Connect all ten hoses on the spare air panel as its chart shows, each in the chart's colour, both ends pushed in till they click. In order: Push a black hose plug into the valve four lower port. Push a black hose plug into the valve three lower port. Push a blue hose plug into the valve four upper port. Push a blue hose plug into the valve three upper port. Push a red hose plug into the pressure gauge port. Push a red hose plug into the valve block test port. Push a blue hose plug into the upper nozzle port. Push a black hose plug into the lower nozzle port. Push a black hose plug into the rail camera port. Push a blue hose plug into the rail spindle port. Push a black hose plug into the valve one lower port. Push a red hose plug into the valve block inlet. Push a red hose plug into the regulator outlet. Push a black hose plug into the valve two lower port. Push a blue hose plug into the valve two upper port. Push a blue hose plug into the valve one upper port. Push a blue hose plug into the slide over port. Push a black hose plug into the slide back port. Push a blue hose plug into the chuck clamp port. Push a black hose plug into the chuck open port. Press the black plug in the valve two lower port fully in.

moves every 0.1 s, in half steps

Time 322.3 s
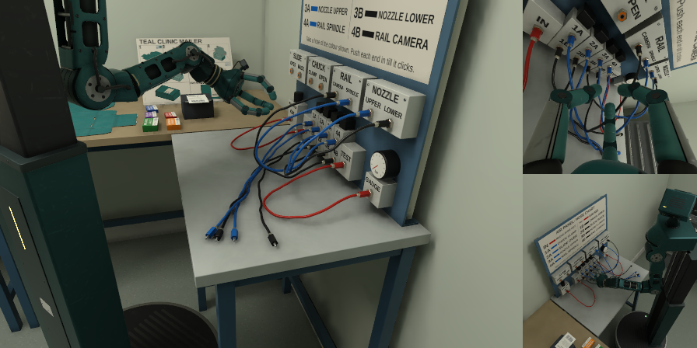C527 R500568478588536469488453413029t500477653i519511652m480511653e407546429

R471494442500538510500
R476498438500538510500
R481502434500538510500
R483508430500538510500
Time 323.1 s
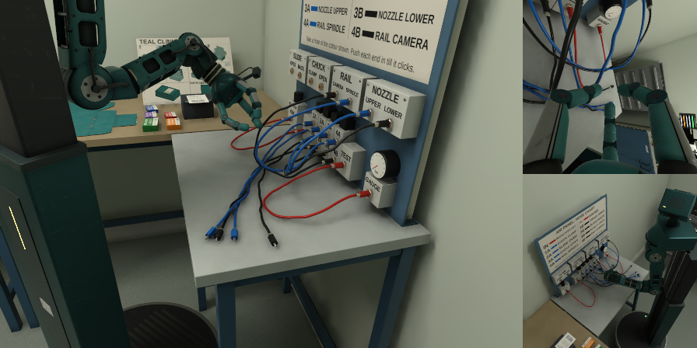C527 R491571448553548431452450428029t500477653i519511652m480511653e405546430

R482536419503536508500
R482540419505538506500
R479544418506538505500
R478548417508536504500
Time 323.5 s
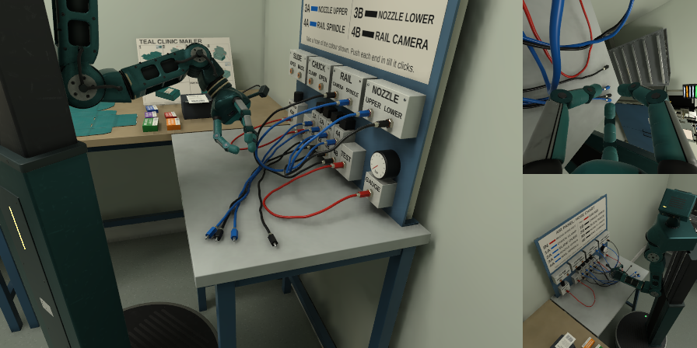C527 R486580431531553421436450441029t500477653i519511652m480511653e401545431

R476552415508536501500
R475554416510536500500
R476554418509536498500
R477554420508534494500
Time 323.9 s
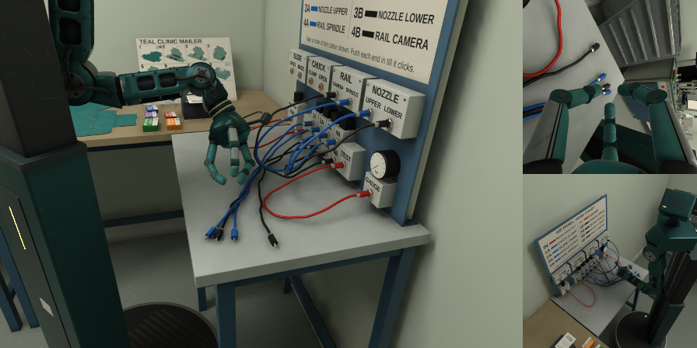C527 R480591413509559420423453457029t500477653i519511652m480511653e398545436

R479548426508534491500
R480542433508534491500
R482532443506532491500
R486526455504526492500
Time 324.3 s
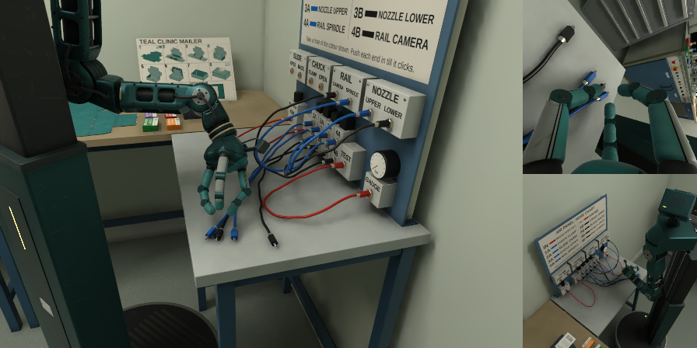C527 R476600399493563423412460475029t500477653i519511652m480511653e399546441

R492516473501516494500
R499506488
R500500497500502500500
hold
